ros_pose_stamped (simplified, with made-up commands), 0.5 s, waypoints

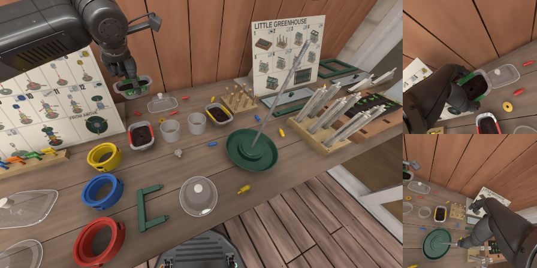R 459 -156 385, 0 0 -100, 100 0 0, 87, tips 15 -4 124, 23 98 126, 6 98 125, -10 40 66, -22 39 60. L 596 199 150, -2 -1 -100, -87 -49 2, 64, tips 15 -7 124, 24 -87 125, 6 -84 125, -10 -43 56, -22 -42 51. Base. Camera 175 -3 395, 63 -4 -77, -4 -100 1
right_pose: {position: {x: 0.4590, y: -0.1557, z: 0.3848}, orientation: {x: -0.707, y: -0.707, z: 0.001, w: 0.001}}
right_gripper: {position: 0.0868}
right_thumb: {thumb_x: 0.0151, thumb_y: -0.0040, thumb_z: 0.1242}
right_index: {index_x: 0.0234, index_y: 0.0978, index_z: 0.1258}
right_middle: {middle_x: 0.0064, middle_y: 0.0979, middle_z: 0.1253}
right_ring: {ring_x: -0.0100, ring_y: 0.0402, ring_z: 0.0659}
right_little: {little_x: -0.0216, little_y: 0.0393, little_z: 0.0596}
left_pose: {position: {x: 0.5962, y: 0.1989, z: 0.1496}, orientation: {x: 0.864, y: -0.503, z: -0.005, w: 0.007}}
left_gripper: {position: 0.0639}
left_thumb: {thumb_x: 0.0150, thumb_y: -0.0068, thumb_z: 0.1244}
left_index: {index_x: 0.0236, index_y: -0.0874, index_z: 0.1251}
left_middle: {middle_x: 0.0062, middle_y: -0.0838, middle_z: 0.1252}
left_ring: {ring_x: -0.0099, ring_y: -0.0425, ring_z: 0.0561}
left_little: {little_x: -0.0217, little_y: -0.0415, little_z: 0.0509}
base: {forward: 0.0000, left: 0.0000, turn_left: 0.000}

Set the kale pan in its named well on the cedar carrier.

right_pose: {position: {x: 0.4588, y: -0.1558, z: 0.3848}, orientation: {x: -0.707, y: -0.707, z: 0.000, w: 0.001}}
right_gripper: {position: 0.0871}
right_thumb: {thumb_x: 0.0151, thumb_y: -0.0042, thumb_z: 0.1242}
right_index: {index_x: 0.0234, index_y: 0.0980, index_z: 0.1258}
right_middle: {middle_x: 0.0063, middle_y: 0.0980, middle_z: 0.1248}
right_ring: {ring_x: -0.0100, ring_y: 0.0403, ring_z: 0.0662}
right_little: {little_x: -0.0209, little_y: 0.0392, little_z: 0.0595}
left_pose: {position: {x: 0.5963, y: 0.1987, z: 0.1497}, orientation: {x: 0.864, y: -0.503, z: -0.005, w: 0.007}}
left_gripper: {position: 0.0486}
left_thumb: {thumb_x: 0.0154, thumb_y: -0.0206, thumb_z: 0.1241}
left_index: {index_x: 0.0235, index_y: -0.0825, index_z: 0.1253}
left_middle: {middle_x: 0.0072, middle_y: -0.0768, middle_z: 0.1242}
left_ring: {ring_x: -0.0102, ring_y: -0.0419, ring_z: 0.0562}
left_little: {little_x: -0.0210, little_y: -0.0407, little_z: 0.0517}
base: {forward: -0.0039, left: 0.0123, turn_left: 0.012}
